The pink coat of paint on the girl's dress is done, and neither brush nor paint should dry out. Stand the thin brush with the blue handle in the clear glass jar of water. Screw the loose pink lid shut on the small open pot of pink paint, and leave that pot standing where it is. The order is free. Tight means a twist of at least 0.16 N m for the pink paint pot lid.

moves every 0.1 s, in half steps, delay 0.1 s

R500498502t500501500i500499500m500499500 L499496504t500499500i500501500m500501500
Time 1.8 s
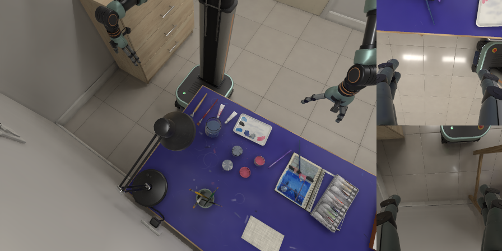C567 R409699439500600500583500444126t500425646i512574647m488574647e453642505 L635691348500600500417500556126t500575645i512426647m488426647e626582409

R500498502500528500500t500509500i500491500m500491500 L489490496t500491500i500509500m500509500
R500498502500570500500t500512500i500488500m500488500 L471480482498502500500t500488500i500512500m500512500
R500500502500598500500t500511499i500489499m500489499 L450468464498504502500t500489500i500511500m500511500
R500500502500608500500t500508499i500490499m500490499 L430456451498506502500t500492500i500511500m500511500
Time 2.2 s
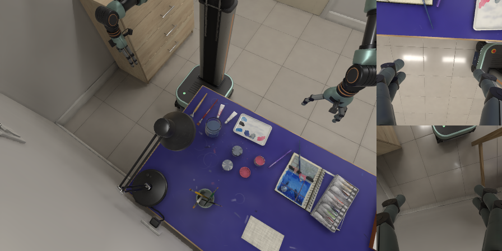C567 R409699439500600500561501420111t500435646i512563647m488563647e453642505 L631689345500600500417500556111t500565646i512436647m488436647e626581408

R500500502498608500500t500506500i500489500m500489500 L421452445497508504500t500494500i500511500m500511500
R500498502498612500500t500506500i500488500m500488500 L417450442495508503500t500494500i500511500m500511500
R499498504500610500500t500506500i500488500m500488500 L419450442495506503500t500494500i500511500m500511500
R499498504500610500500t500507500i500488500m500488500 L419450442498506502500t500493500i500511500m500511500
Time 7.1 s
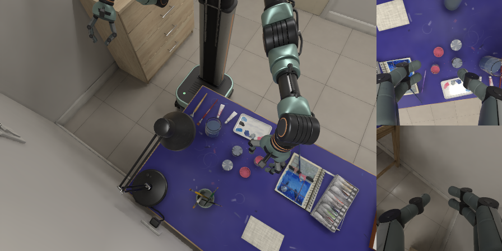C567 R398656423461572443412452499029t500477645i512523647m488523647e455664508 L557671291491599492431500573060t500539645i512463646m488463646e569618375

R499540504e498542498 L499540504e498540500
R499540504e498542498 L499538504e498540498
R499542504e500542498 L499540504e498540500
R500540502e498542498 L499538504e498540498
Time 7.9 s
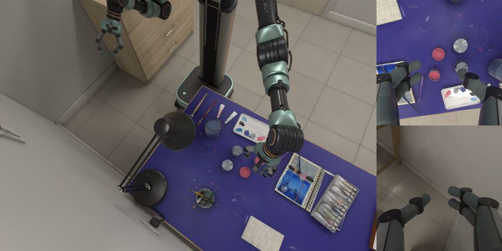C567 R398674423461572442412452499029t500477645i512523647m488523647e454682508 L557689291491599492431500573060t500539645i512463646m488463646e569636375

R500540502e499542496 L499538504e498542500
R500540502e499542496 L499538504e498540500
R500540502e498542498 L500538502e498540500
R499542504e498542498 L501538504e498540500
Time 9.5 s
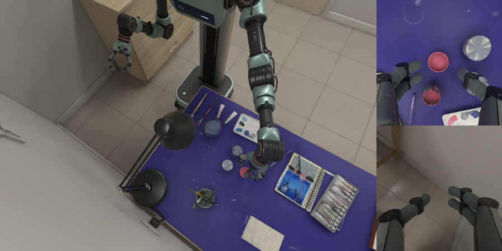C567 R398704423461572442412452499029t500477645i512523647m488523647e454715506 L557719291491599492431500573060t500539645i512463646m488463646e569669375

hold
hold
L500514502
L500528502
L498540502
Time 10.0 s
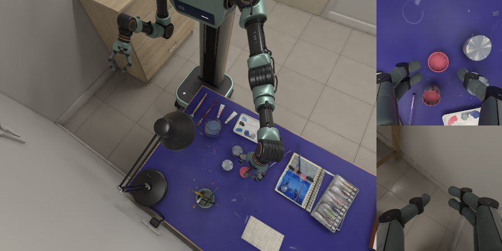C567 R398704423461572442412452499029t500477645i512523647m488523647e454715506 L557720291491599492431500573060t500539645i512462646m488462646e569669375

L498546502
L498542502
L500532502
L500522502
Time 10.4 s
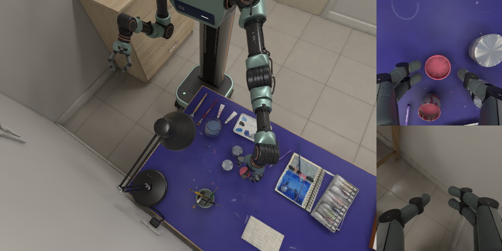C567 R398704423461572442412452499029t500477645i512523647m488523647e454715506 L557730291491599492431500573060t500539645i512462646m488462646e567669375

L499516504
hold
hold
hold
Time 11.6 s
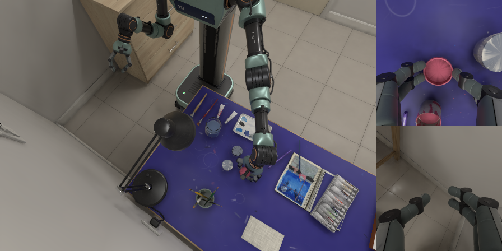C567 R398704423461572442412452499029t500477645i512523647m488523647e454715506 L557733291492599492431500573042t500529645i512470646m488470646e566670375

L502446502t500488497
L501426504m500509498
L501436504
L499466504
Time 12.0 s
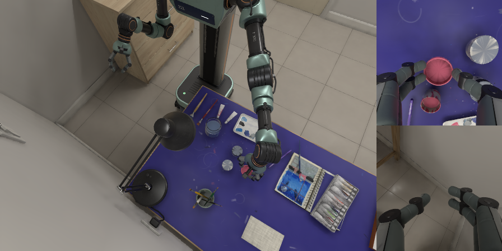C567 R398704423461572442412452499029t500477645i512523647m488523647e454715506 L557722291492599492431500573041t500529645i512471647m488471646e568669375

hold
hold
L500496502
R500498498499502496500 L490494512500498502500
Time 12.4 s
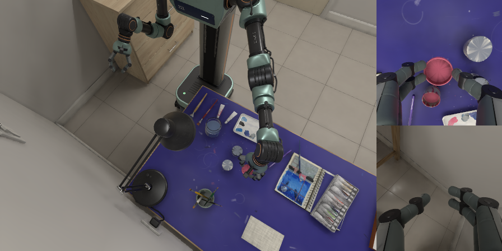C567 R398705423461572442412452499029t500477645i512523647m488523647e454715506 L557720291491599492431500573041t500529645i512471647m488471646e568669375

R503498486496502489500 L473490528497492504500
R507498473492502478500 L455488547497484506500t500489498i500510498m500508499
R509496463489504472500 L437486566496478509500
R510496457488504467500 L425484578498474512500m500507499
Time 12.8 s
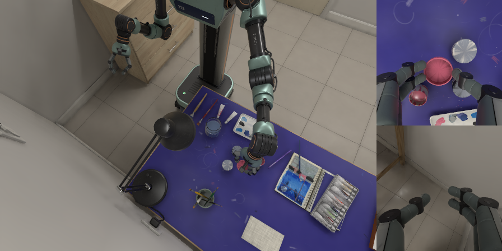C567 R399704418468573440408462502029t500477645i512523647m488523647e451715504 L550718297489599489426499567041t500529645i512471647m488471646e572675379

R512496455486504465500 L422484581497472514500m500507498
R512496455486504463500 L420482579497472516500
R512498455486504463500 L420482579499474516500
R513498454486504463500 L418482581501474516500
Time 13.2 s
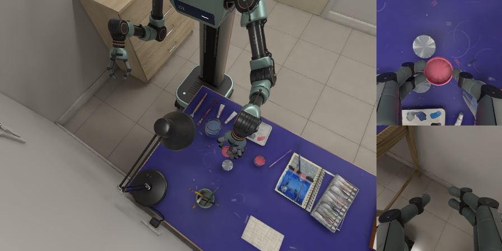C567 R402704408485574434401487508029t500477645i512523647m488523647e443713499 L533715313483597484414493551042t500529645i512471647m488471646e578686388

R511498453486506465500 L419484577501474518500
R513496452484506465500 L415484574501472518500
R512496455486504465500 L414484568501472518500
R513498454486504463500 L409482565503472519500
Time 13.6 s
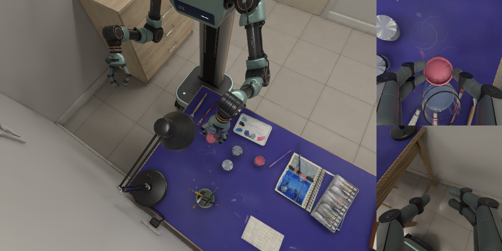C567 R405704398501569427402514512029t500477645i512523647m488523647e439711495 L516712329475595479407482534042t500529645i512471647m488471646e575694395

R513498454486504463500 L406482560503474517500
R515498454484504463500 L402482555503474517500
R513498454486504465500 L403482553503474515500
R513498454486506465500 L400482547506476513500
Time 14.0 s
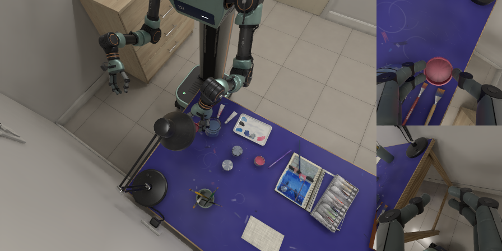C567 R408704387515559421409540512029t500477645i512523647m488523647e436709492 L496709341467591476406470515042t500529645i512471647m488470646e558703403

R515498454486506465500 L395482538508476510500
R514498456486504465500 L396484526511478506500
R515498452484504463500 L391482519511478506500
R515500454486506465500 L393484509511478504500
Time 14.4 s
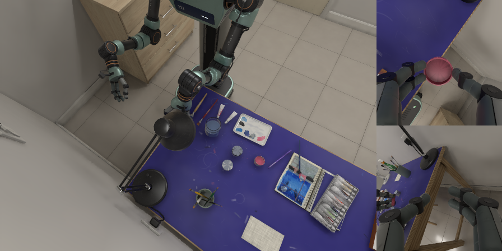C567 R411703377526546415423563510029t500477645i512523647m488523647e436708488 L474706348466591476407464497042t500529645i512471647m488470646e530703413

R517498452486506465500 L390484500511480504500
R515498452486506465500 L392486492512482502500
R515498452486504465500 L393486484512482500500
R514498456488504467500 L398486479512482500500
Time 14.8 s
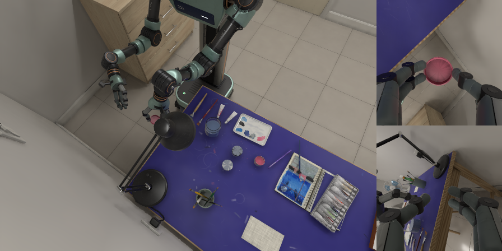C567 R414703366533529410443582506029t500477645i512523647m488523647e438706483 L450703348468593480409464480042t500529645i512471647m488470646e511692415

R515498460489504472500 L407488477510486500500
R515500462490504476500 L419490477511488498500
R518500459493504482500 L431490479508490499500
R521502453496502487500 L440490481508490499500
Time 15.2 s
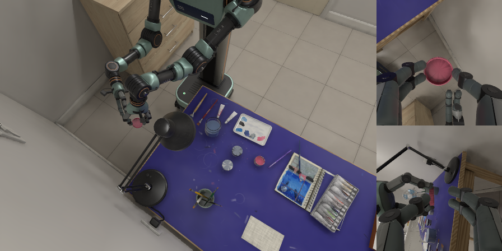C567 R417703357535515407461592500029t500477645i512523647m488523647e440704478 L431701343472595484411469467042t500529645i512471647m488471646e501675407

R521502451 L464494487
R522504449498500498500
R521504453
R517502464
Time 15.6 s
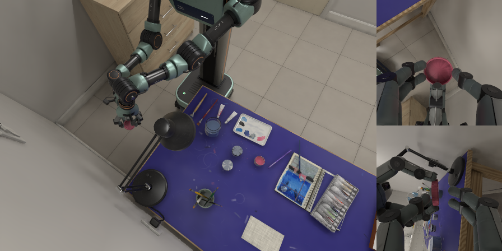C567 R421704346535511407465594498029t500477645i512523647m488523647e441700470 L424700341473595486412470464042t500529645i512471647m488470646e498661401

R510498479
hold
hold
R502498502t500501500i500498500m500498500
Rt500505500i500495500m500495500
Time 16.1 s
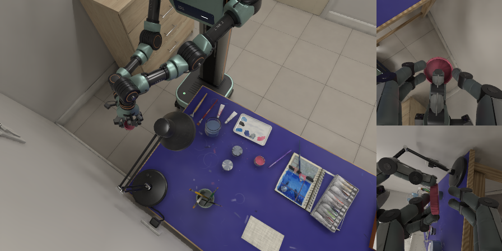C567 R422704342535512407465594498029t500477645i512523647m488523647e441697466 L424700341473595486412469464042t500529645i512471647m488470646e498662401

Ri500495500m500495500
Rt500505500i500495500m500495500
Rt500505500i500495500m500495500
Rt500505500i500495500m500495500 L502498502500498500500
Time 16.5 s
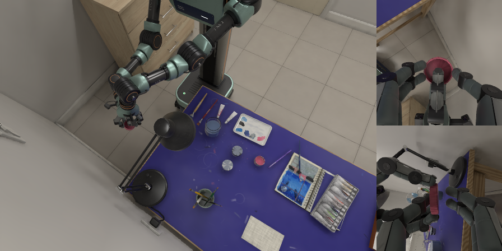C567 R422705342535512407465594499019t500482645i512518647m488518647e441697466 L424700341473595486412469464042t500529645i512471647m488470646e498662401

Rt500505500i500495500m500495500
Rt500505500i500495500m500495500
Rt500505500i500495500m500495500
Rt500505500i500495500m500495500
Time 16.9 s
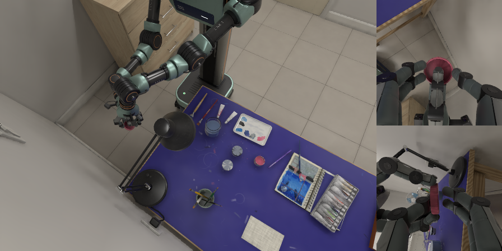C567 R422705342535512407465594499007t500488645i512512647m488512647e441697466 L424700341473595486412470463042t500529645i512471647m488470646e498662401

Rt500499500i500494500m500494500
Rt500501499i500499499m500499499
Rt500505497i500498498m500498498
Rt500511496i500495497m500495497
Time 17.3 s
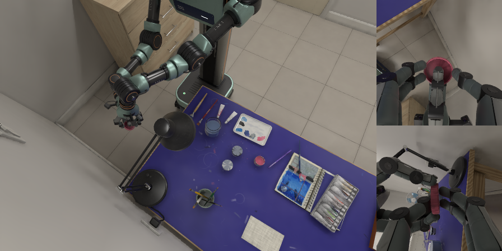C567 R422705342535512407465594499001t500488646i512507647m488507647e441697466 L424700341473595486412470463042t500529645i512471647m488470646e498662401

Rt500512495i500493497m500493497
Rt500510496 L504496503
hold
hold
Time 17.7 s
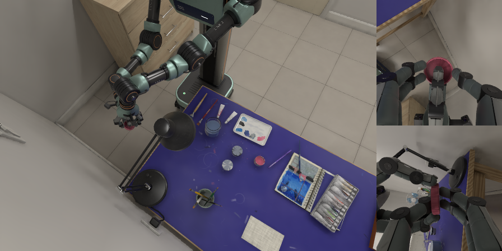C567 R422704342535512407465594499000t500491645i512507646m488507646e441697466 L424700341473595486412469463042t500529645i512471647m488471646e498662401

Rt500511495i500492497m500492497 Lt500493498i500506498m500505499
Lt500498500i500502500m500501500
Lt500501500i500499500m500499500
Ri500492496 Lt500502500i500498500m500498500
Lt500503500i500497500m500496500
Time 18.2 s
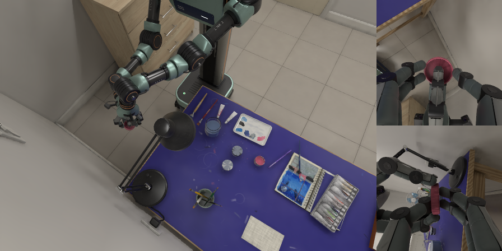C567 R422704342535512407465594499000t500491645i512506646m488506646e441697466 L424700341473595486412470463044t500531646i512470647m488470646e498662401

Lt500506500i500495500m500494500
Li500495500
Lm500497500
Lm500499500
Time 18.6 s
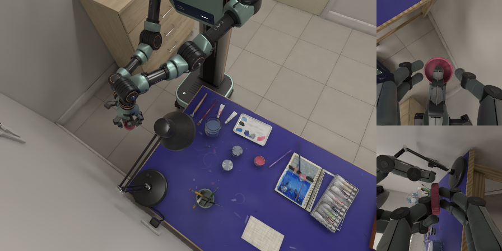C567 R422705342535512407465594499000t500491645i512506646m488506646e441697466 L424700341473595486412469463054t500536646i512466647m488464646e498662401

hold
L504492503
L512474502
R502496502496498513500 L518456503
R502496502481494549500 L524446504
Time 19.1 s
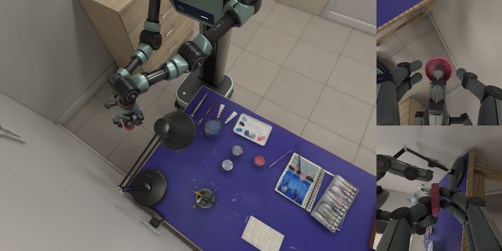C567 R422705342535512407465594499000t500491645i512506646m488506646e441697466 L425698341473595486412469463056t500537646i512464647m488464646e498662401

R502496502469490582500 L522448504
R502498502462488597500 L514468503504502503500
R502498502462488599500 L506490501508504503500
R502500500461488601500 L504498499508502503500
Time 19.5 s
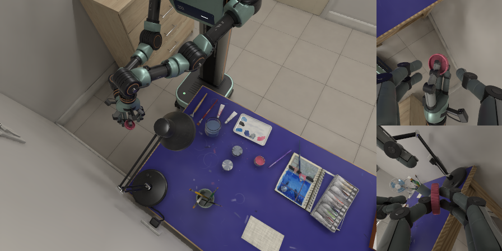C567 R422704342535512407425563480000t500491645i512506646m488506646e441697466 L428689341472595487412469463056t500537646i512464647m488464646e499662401

R502498500461488601500 L502498500507502505500
R502496502461488601500 L502498502507502505500
R502496502461486603500 L502498502507504505500
R502498502463486601500 L504498501506504503500
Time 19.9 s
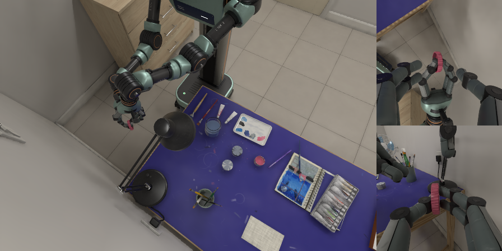C567 R422704342534511407407491464000t500491645i512506646m488506646e441697466 L428689341469595493413468463056t500537646i512464647m488464646e500661398

R500498502464488599500m500491496 L504500501506502503500
R502498502462488599500 L502498502507502505500
R502496502461486603500 L502496502507502505500
R502496502461488601500 L502496500507502505500
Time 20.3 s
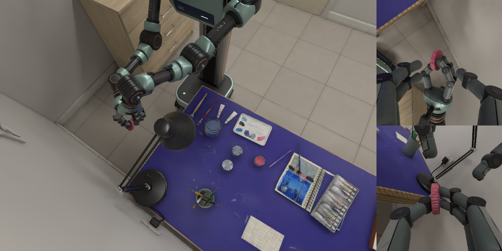C567 R422705342535512407443424469000t500491645i512506646m488506646e441697466 L428689341466594498413468463056t500537646i512464647m488464646e501660396

R502496502461488603500 L500506500505502505500
R502500502462488599500 L492526501504502503500
R502498500466488587500 L484544499
R500498502480492553500 L482546499
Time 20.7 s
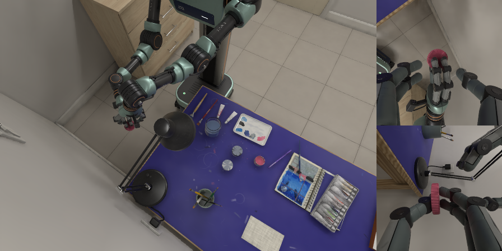C567 R422704342534512407512401492000t500491645i512506646m488506646e442697466 L428691341463593502413467463056t500537646i512464647m488464646e502659395

L486538501
R502496502 L491528502
L495522503
L495516503
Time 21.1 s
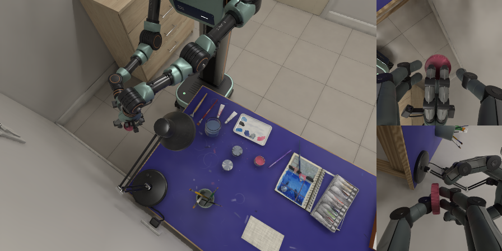C567 R422705342535512407535406501000t500491645i512506646m488506646e441697466 L424700340463593503413467463056t500537646i512464647m488464646e501657395

L497510504
hold
hold
L504498503t500494500i500506500m500506500
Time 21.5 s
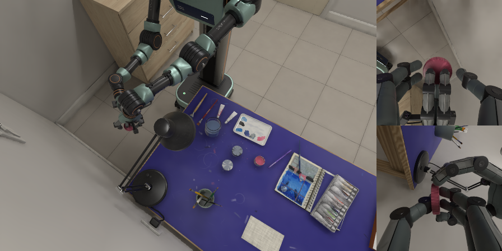C567 R422705342535512407535406501000t500491645i512506646m488506646e441697466 L423703340463593502413467463056t500537646i512464647m488464646e501656395

Lt500495500i500503500m500504500
Lt500495499i500504499
Lt500495500i500505500m500504500
Lt500495500i500505500m500505500
R502498502 Lt500495500i500499500m500500501
Lt500496499i500503499m500503499
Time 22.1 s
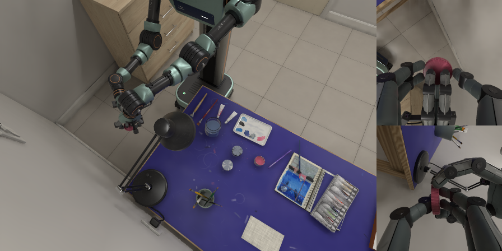C567 R422704342535512407535406501000t500491645i512506646m488506646e441697466 L423703340463593502413467463044t500530646i512469647m488468647e501656395

Lt500491497i500507498m500508498
Lt500488496i500512497m500512497
Li500511498m500511498
Lt500487497i500511498m500511498
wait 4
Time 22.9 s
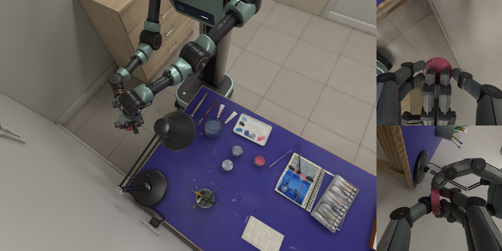C567 R422704342535512407535406501000t500491645i512506646m488506646e441697466 L423703340463593502413467463042t500529645i512470646m488469646e501656395

R504496503
L506496503
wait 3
Rt500507497i500495498m500494497
Rt500502499i500499499m500498499
Rt500499500i500501500m500501500
Rt500498500i500502500m500502500
Rt500497500i500503500m500503500
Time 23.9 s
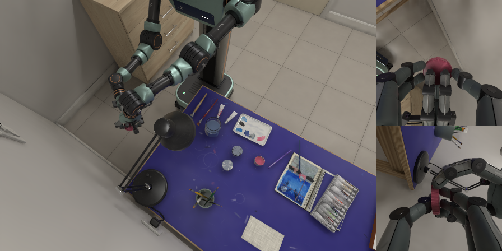C567 R422704342535512407535406501001t500490645i512508646m488508646e441697466 L423703340463593502413467463042t500529645i512470646m488469646e501657395

Rt500495500i500505500m500506500
Rt500488500i500513500m500513500
hold
hold
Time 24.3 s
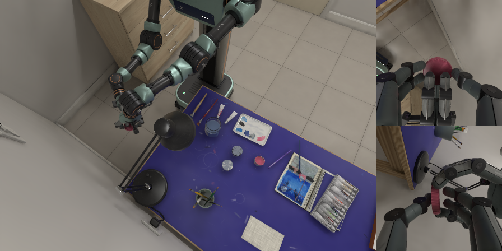C567 R422704342535512407535406501018t500481645i512516646m488516646e441697466 L423703340463593502413467463042t500529645i512470646m488469646e501657395

Ri500504501m500504500
R499496508 L504498503
R490494531 L507500497
R482492552 L511498494
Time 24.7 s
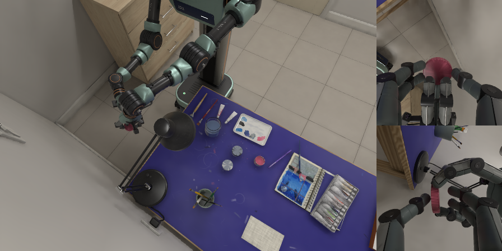C567 R422704343535512407535406501028t500477645i512522647m488522646e441697466 L423703340463593503413467463042t500529645i512470646m488469646e501657395

R479490559 L522498502496500501500
R481490558 L532498512493500503500
R484492552 L537498519493500503500
R486492544 L549496521491498502500
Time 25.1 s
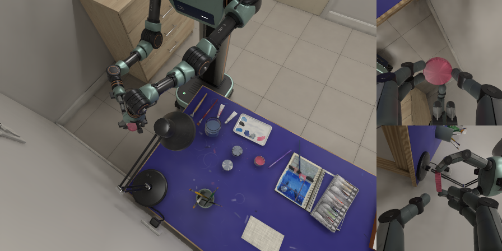C567 R418703355535512407535406501029t500477645i512522647m488522646e441703475 L428703340462592500414464464042t500529645i512470646m488469646e503664396

R487492536 L558496525491498504500
R488494534 L566498528489498504500
R494494523 L576496530487498506500
L589496535485498505500
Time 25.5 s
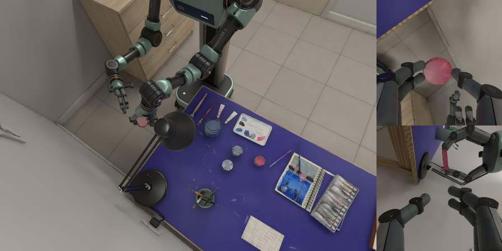C567 R415702362535512407535406501029t500477645i512522647m488522646e439706482 L440703345459591492415459466042t500529645i512470646m488469646e508681404

R502496502 L601496535485498505500
L602496531485498505500
L605496527485498505500
L607494524485498505500
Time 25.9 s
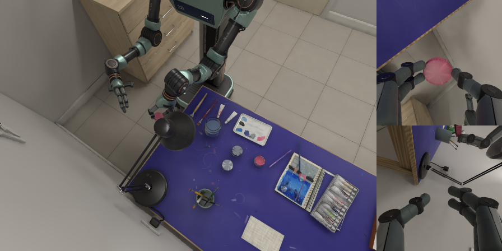C567 R415702363535512407535406501029t500477645i512522647m488522646e438706483 L460702351455587481418451470042t500529645i512470646m488469646e519697415

L607494514487496504500
L607494503489496502500
L604492488492496499500
L604492476496496497500
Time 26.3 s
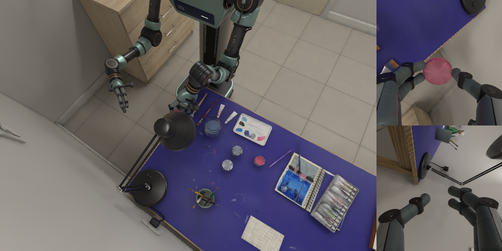C567 R415702363535512407535406501029t500477645i512522647m488522646e438706483 L483701353453584471420446472042t500529645i512470646m488469646e540707416

L597492461501494496500
L587494447503494492500
L581496434506496489500
L576498427510496488500
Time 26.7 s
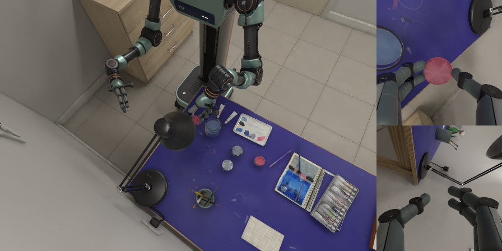C567 R415701363535512407535406501029t500477645i512522647m488522646e438706483 L502700343458586470419450469042t500529645i512470646m488469646e570701403

L571500422513494486500
L569504421513494484500
L569508423513496482500
L572512428516496481500
